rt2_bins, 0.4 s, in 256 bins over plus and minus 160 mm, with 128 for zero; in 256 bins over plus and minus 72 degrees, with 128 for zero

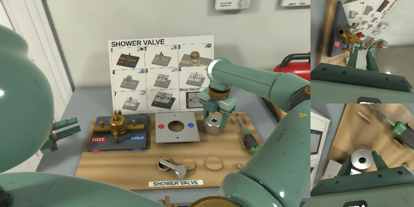R 557 -371 50, -1 0 -100, -71 -71 1, 59. L 502 99 115, 43 -90 0, 0 0 100, 26. Base. Camera -15 -179 599, 78 2 -62, -1 -100 -5

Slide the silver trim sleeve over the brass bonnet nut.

0 128 143 152 128 128 130 142 128 128 128 128 128 128 195 128 128 128
